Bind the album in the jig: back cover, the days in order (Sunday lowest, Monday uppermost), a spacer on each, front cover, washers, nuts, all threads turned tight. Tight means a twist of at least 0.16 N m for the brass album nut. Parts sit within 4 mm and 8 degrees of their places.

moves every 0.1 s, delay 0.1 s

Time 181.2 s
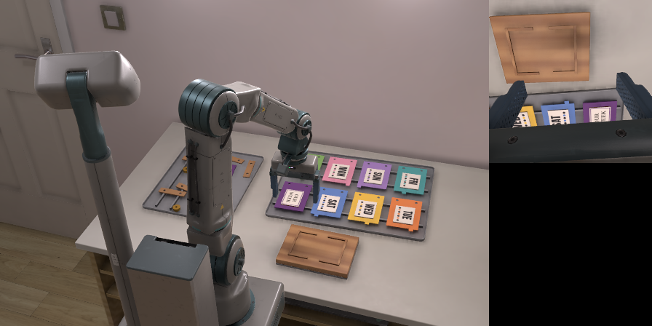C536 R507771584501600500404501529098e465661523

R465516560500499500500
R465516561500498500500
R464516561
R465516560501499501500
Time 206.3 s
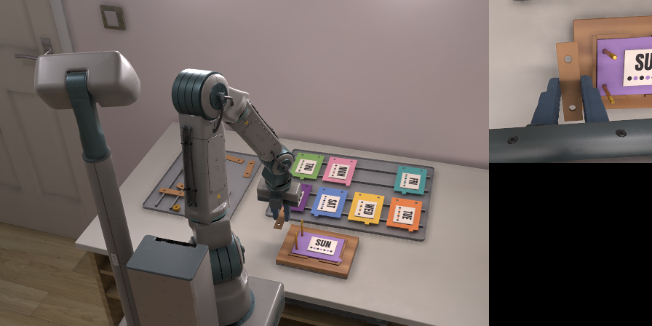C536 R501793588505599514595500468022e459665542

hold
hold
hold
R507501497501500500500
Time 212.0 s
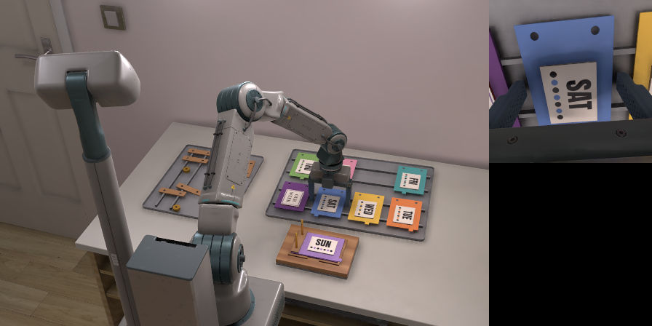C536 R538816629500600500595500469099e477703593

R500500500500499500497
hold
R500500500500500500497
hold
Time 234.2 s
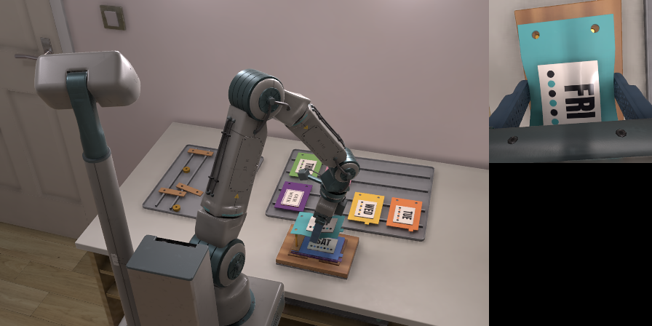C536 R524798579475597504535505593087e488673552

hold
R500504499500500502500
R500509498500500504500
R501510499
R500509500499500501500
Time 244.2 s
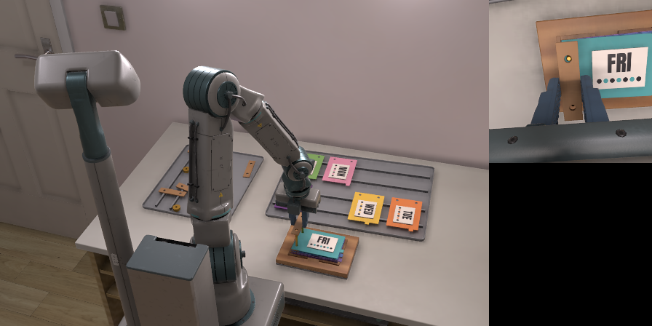C536 R512795583504599514594501466022e465666547

R500507500
R500511500
R500516500
R500521500
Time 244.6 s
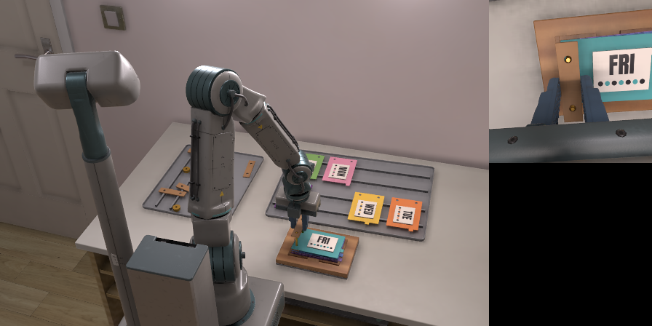C536 R512799583504599514594501465022e466667550

R500522500
R501518501
R500513501
R500506501
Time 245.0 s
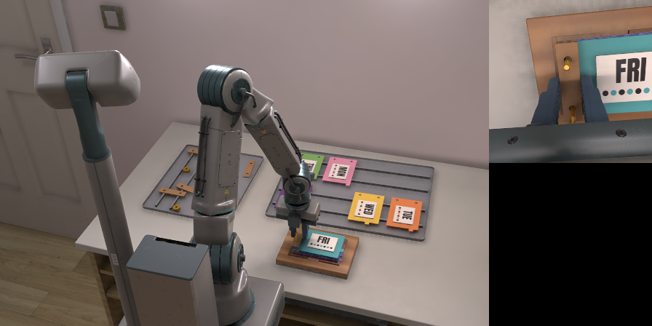C536 R512807583504599514594501466022e471670557

R500502501
hold
hold
R500500500501500500510
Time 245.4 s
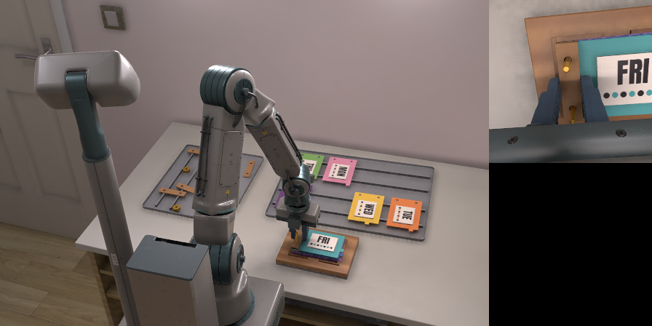C536 R512808583504599514594501466022e472671558

R500500500500500500507
hold
R500500501500500500500
R500494500
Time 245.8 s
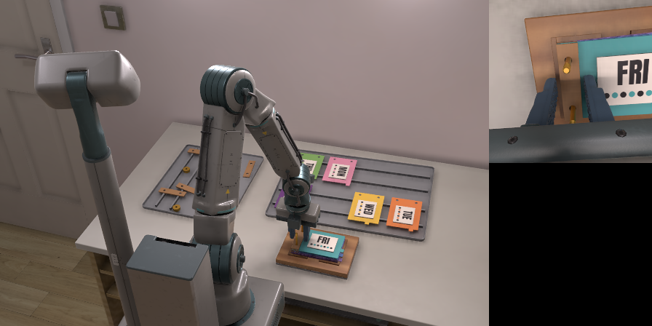C536 R512808583504599514594501466029e472671558

R501483500
R500469502
R501458505
R504461519499500500500
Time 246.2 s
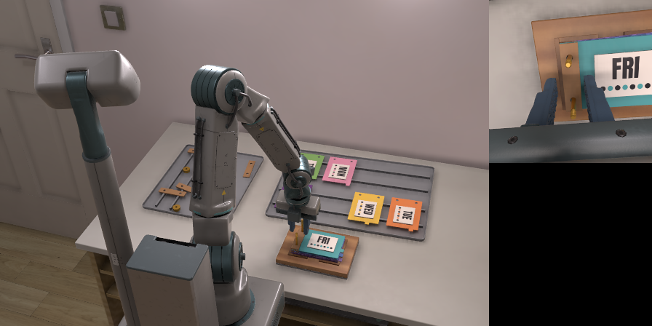C536 R512799584504599514594501465029e468669553

R509475541498500501500
R512491561496499501500
R513499569496499501500
R513504569497499501540
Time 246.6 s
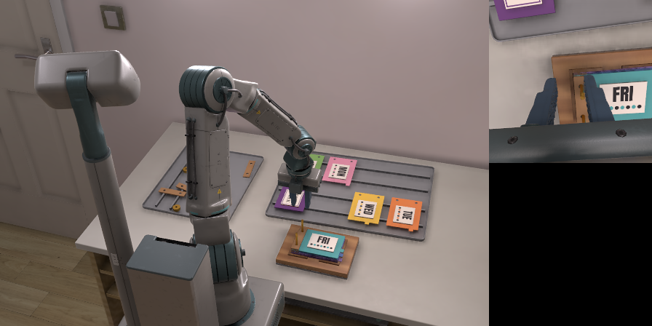C536 R514790602503599511594500466029e461669555

R514508568498499501540
R514513568498499501540
R514517567498499501527
R514520567498499501500
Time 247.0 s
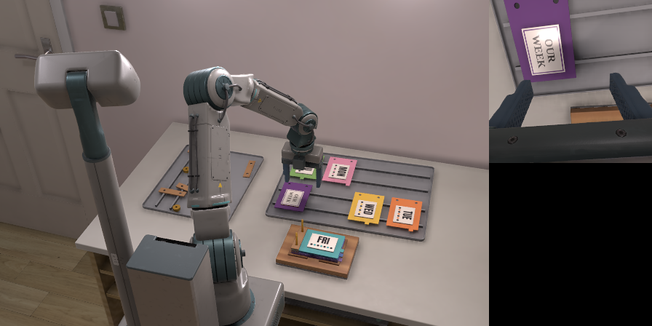C536 R518794629502600507595500467096e460682577

R514522566498499501500
R514523566498499501500
R514523564498499501500
R513522559498499501500
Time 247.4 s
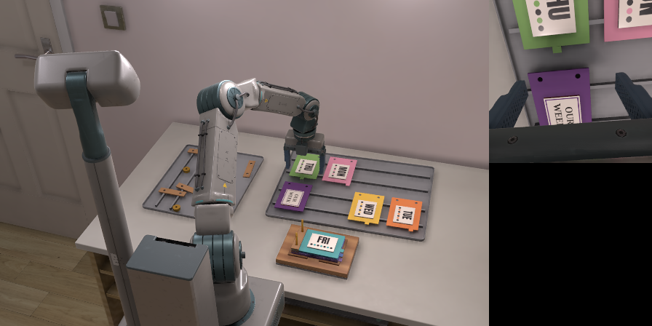C536 R521802656501600502595500469096e465702595

R511521550
R508518537500499500500
R506514524
R504508513500500500500
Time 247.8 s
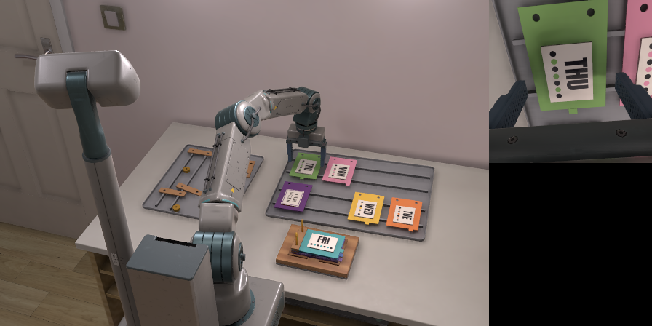C536 R523811674500600500595500470096e473724605

R503503506
hold
hold
hold
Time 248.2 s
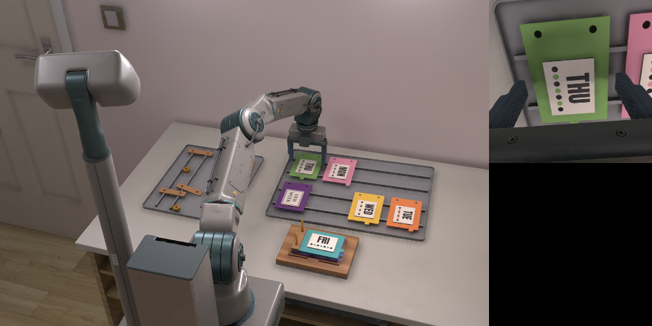C536 R524812677500600500595500470096e476729606

R500505499
R500509499
R499511499
R500508500
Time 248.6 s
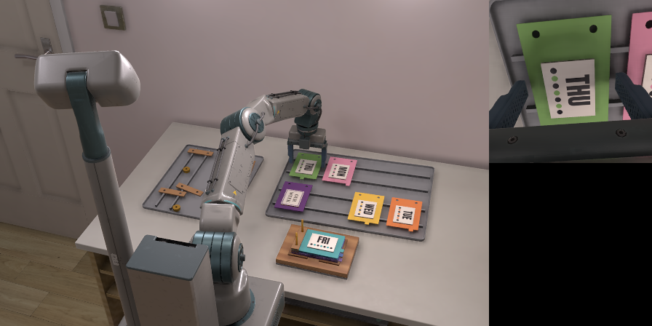C536 R524814676500600500595500470096e476730606

R500505500
R500503500
hold
hold
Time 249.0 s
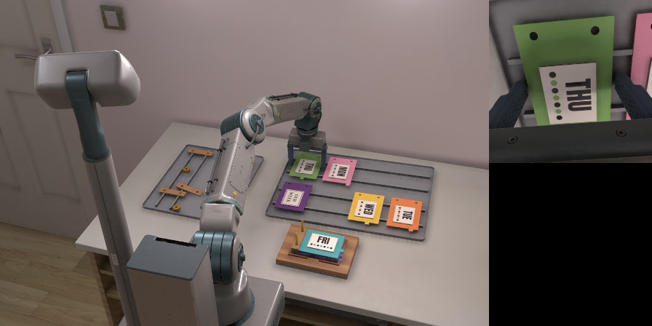C536 R524816676500600500595500470096e476731607

hold
R500499500500500500497
R500499500500500500496
hold
R500500500500500500497
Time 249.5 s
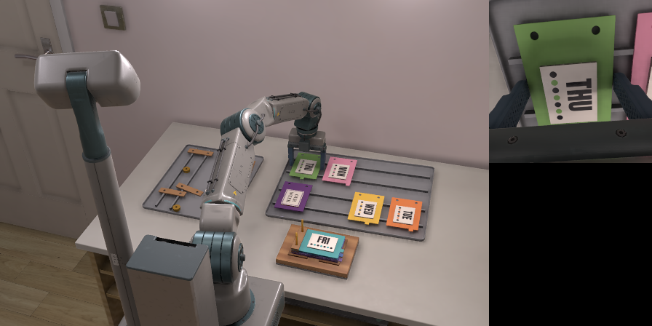C536 R524816676500600500595500470092e476731607

hold
R500500500500500500497
hold
hold
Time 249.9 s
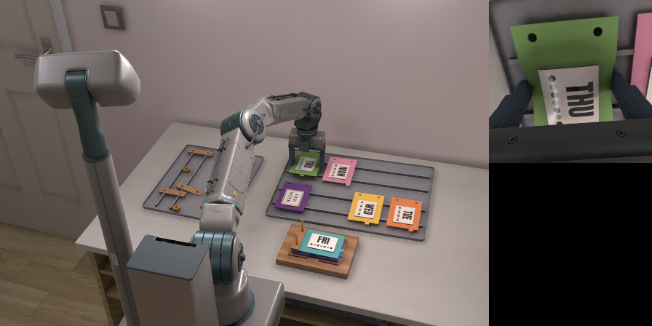C536 R524816676500600500595500470087e476731607

R500489500
R500478497500499500500
R499468488500495500500
R498468475500489500500
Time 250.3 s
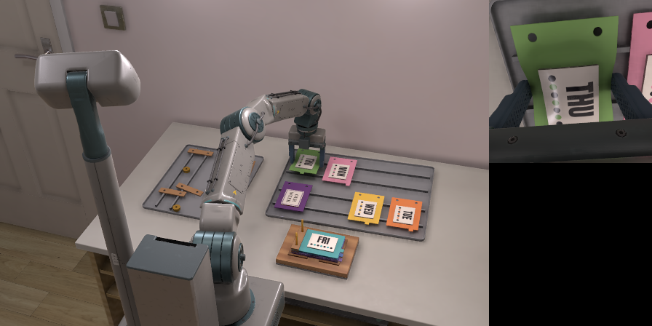C536 R524812676500600500595500470087e476729606

R498468458500481500500
R497471444499475501500
R495474435499472501500
R495478433498470500500
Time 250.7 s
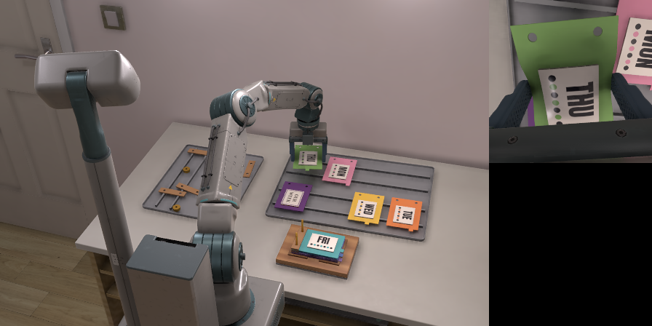C536 R524800661500600500600500493087e471709598

R495483431498469500500
R496489430498469500500
R496495429498469500500
R496499429499468500500
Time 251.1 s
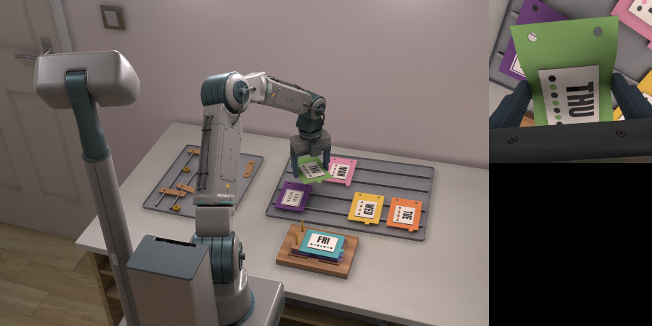C536 R524793634501600498594500534087e469688582

R496501429499468500500
R497502429499469499500
R496502431498469499500
R496503434498470499500
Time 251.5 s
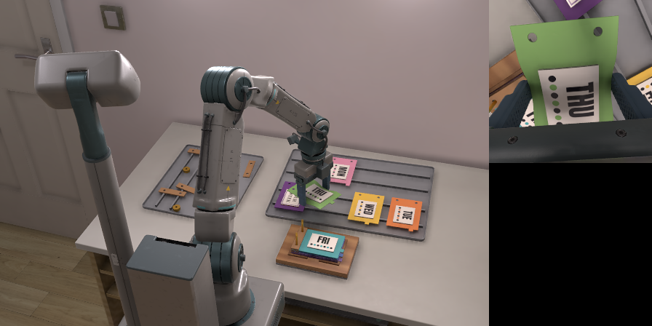C536 R524793606503600498570499571087e472675565

R497506444499475499500
R498510455499480500500
R498512471499487500500
R499512484499493500500
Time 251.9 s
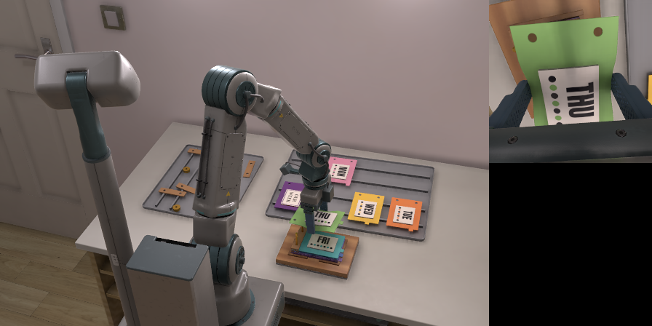C536 R525795582505600498541500591087e474669552

R500508494500497500500
hold
hold
hold
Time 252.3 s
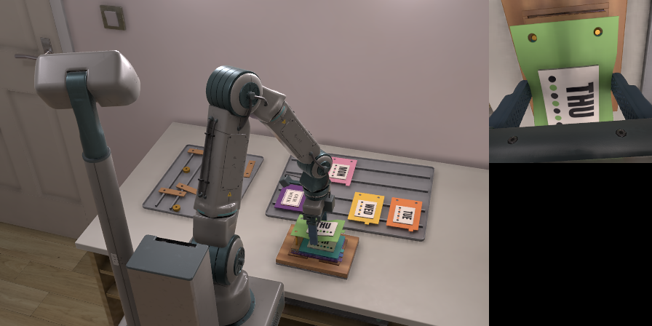C536 R525798578505600498534500594087e476669551

R500501500501500499500
R501502500
R501504500
R501507500501500500500
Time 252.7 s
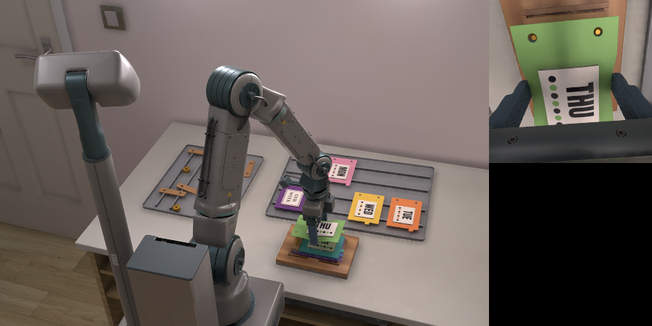C536 R525799578506600499534499594087e476669551

R500514500
R500520500
R500520500
R500516500
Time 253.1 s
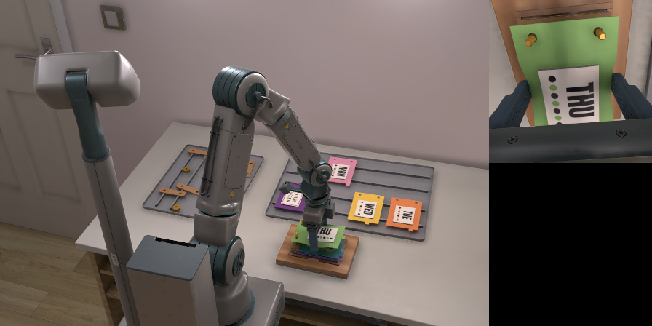C536 R525805578506600500534498594087e479671555

R500509500
hold
R500500500
hold
